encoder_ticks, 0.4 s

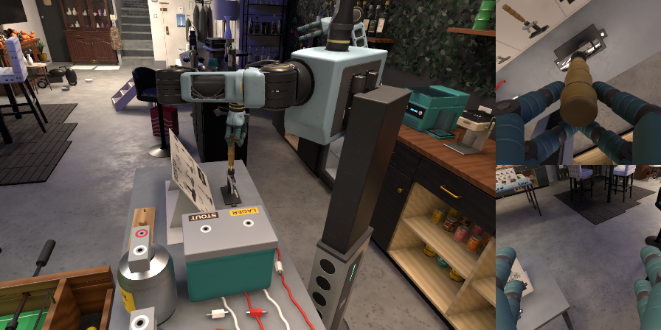R joints 11 58 49 118 95 -88 85, 433 -399 638, 83 44 -35, 45 -89 -7, 112, tips 19 -66 131, 19 66 131, -19 66 131, -19 -66 131. L joints 85 34 -100 118 80 -81 -161, 370 69 265, 0 0 -100, 42 -91 0, 21, tips 19 19 131, 19 -18 131, -19 -5 128, -19 7 128. Torso joints 927. Base. Camera -352 790 735, 59 -65 -49, -72 -69 4
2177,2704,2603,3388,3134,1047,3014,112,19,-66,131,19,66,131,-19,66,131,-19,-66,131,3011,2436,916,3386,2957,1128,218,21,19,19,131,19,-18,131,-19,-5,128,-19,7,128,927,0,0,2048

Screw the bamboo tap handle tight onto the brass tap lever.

2178,2705,2603,3387,3134,1047,3014,112,19,-66,131,19,66,131,-19,66,131,-19,-66,131,2992,2418,940,3362,2953,1108,546,34,19,26,132,19,-26,132,-19,-19,130,-19,18,130,927,0,0,2048
